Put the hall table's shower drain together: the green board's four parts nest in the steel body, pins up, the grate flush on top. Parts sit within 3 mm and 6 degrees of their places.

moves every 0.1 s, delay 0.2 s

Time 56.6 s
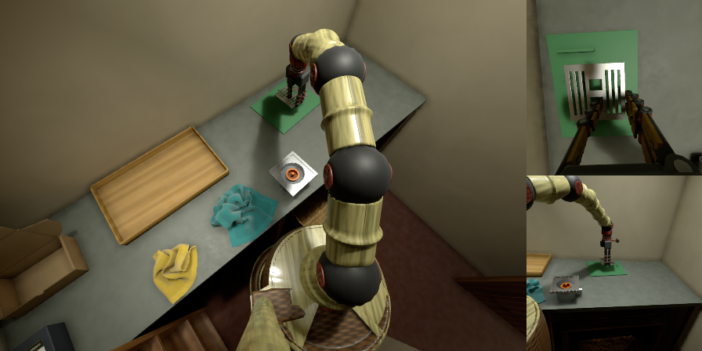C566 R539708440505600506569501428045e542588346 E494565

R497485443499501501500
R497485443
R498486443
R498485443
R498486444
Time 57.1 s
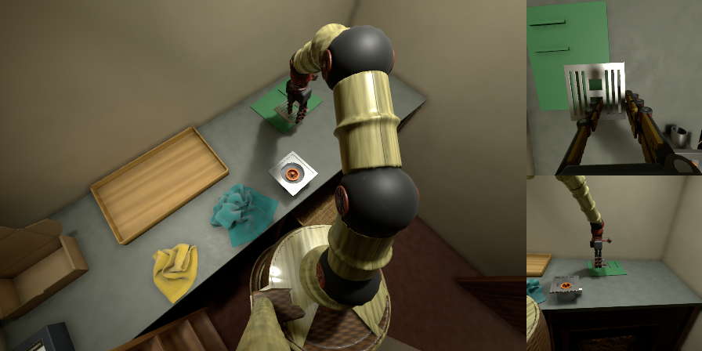C566 R537702412504600506569501427045e541567329 E494565

R498487443499501500500
R498490443
R497492443
R497495442
R498497442500501500500
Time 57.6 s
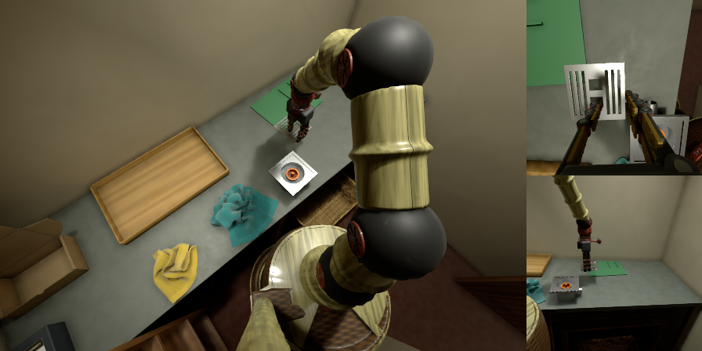C566 R536697384504600505568501427045e541553310 E494565

R498498442
R498498442
R498498442
R498500444
R498502448499501501500
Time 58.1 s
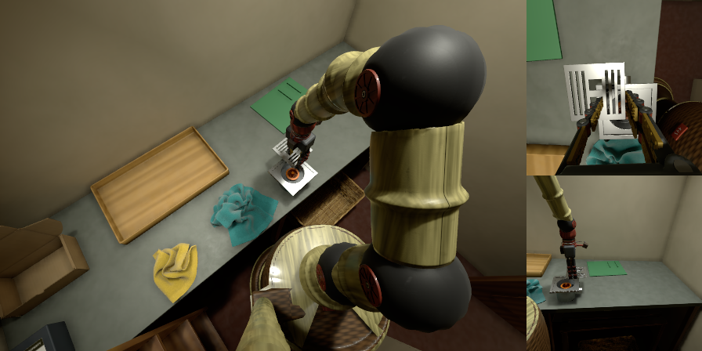C566 R534697356505600506567501426045e541544292 E494565

R499503458
R499502470
R500500484
hold
hold
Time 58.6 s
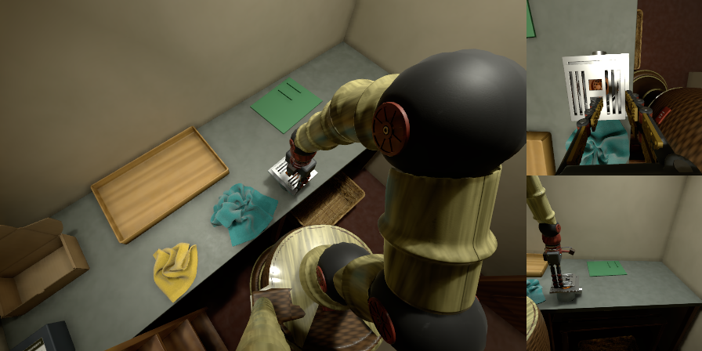C566 R533699335504600505567501425045e541540279 E494565

hold
hold
hold
hold
R501497500
R501498501e499499505
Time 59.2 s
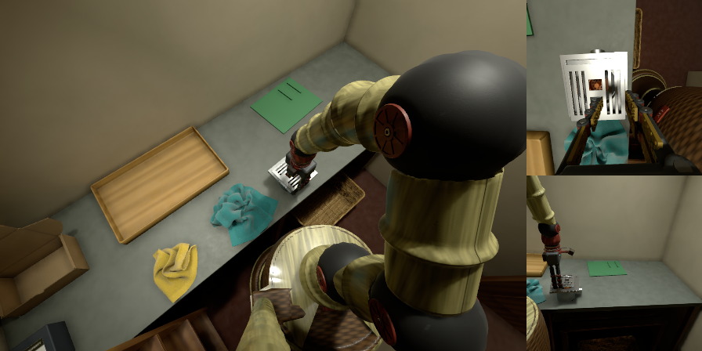C566 R533699335504600504567500425045e542540278 E494565

Re499499505
hold
R501497499
hold
R501497500
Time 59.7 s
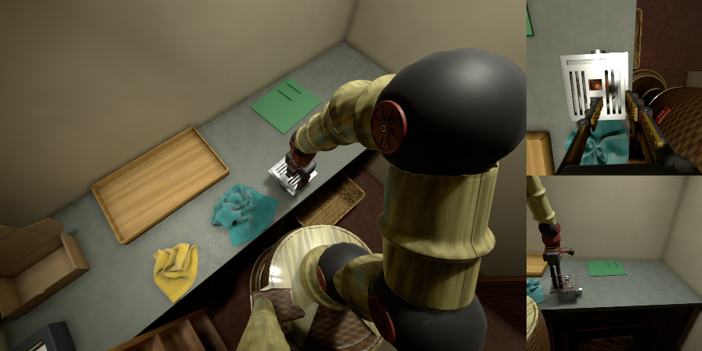C566 R533700335504600504567500425045e541541280 E494565

R503500501499499500500
R504501503497499500500
R505502504496499500500
R504502505497500500500
R503503501
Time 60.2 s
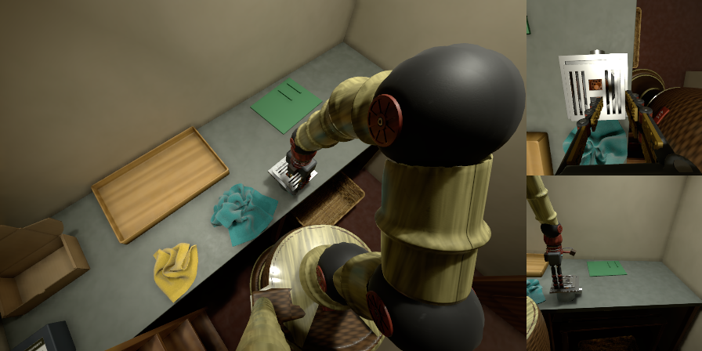C566 R534700336504600501567498426045e541541282 E494565

R501502500
R501501500
R501499501
R501499502
R501499501501500499500
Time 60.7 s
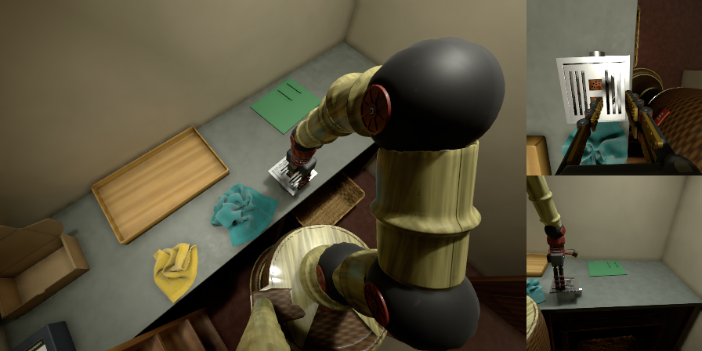C566 R535703337505600499567496426045e541543286 E494565

R501500500502500498500
R500501498503499498500
R500501498503499499500
R501501498
hold
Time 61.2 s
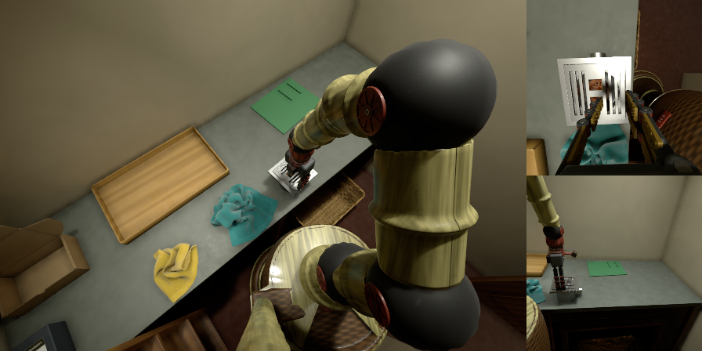C566 R534704337507600501568496426045e540543286 E494565

R501500499501500500500
hold
hold
R501497499501500500500
hold
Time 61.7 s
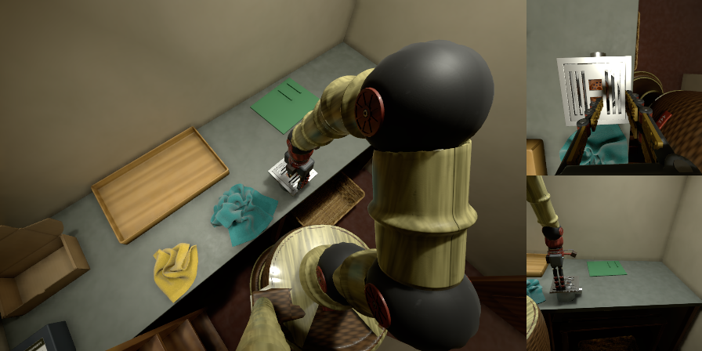C566 R534704338508600501568496427045e540544287 E494565

hold
R501498499
hold
R501499499500500500510
R501499499500500500507
hold
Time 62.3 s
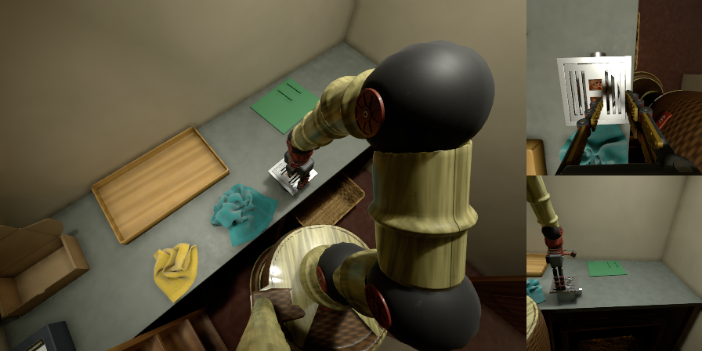C566 R534704337508600501568496427045e540543286 E494565

hold
hold
hold
R501497499
R501489499501500500500
R501481499502500499540
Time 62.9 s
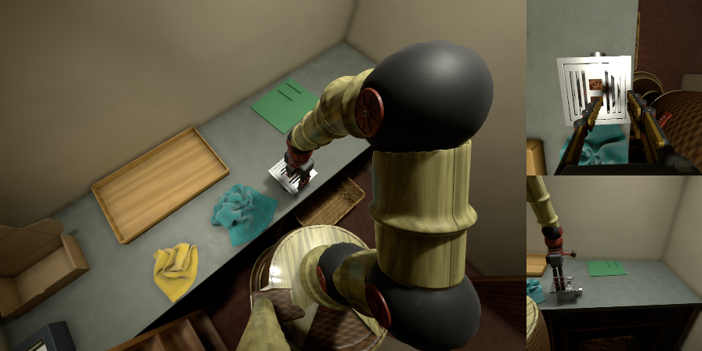C566 R534704337508600501568495427052e540544287 E494565

R499474497505500494540
R497473496508500489540
R495474495511500485540
R494476494511500484540
R492478494512500483540
